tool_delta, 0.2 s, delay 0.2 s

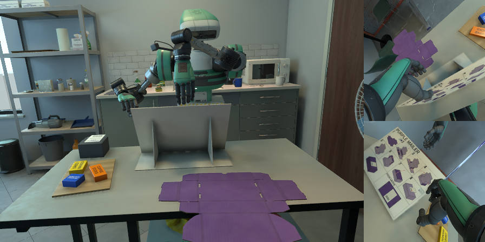R -241 263 1115, 18 94 -29, 48 -34 -81, 30, tips 16 16 107, 16 77 108, 6 44 74, -10 40 66, -21 39 60. L -12 143 937, 0 87 49, -1 -49 87, 56, tips 15 -12 125, 21 -82 126, 4 -82 126, -12 -83 122, -28 -85 109. Base. Camera 456, -1 25 97, 100 5 0

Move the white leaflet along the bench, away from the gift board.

R500500500t500500500i500500500m500500500r500500499l501500500 L501502523500500500494t500498500i500502500m500502500r500503500l500502500 B500500500
